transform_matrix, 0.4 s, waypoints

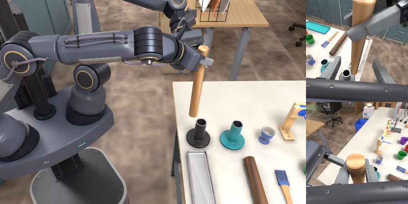R 396 433 388, 6 86 -50, 100 -7 0, 29. L 353 434 326, 78 -26 -57, -31 -95 0, 70. Camera 814 -56 825, -58 42 -70, 58 81 0
right matrix: 0.031 0.998 0.059 0.396 0.499 -0.066 0.864 0.433 0.866 0.003 -0.500 0.388; gripper: 0.029
left matrix: 0.542 -0.309 0.781 0.353 -0.173 -0.951 -0.256 0.434 0.822 0.004 -0.569 0.326; gripper: 0.070

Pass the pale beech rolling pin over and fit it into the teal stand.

right matrix: 0.030 0.998 0.059 0.396 0.499 -0.066 0.864 0.432 0.866 0.003 -0.499 0.388; gripper: 0.000
left matrix: 0.549 -0.308 0.777 0.372 -0.176 -0.951 -0.253 0.427 0.817 0.002 -0.576 0.312
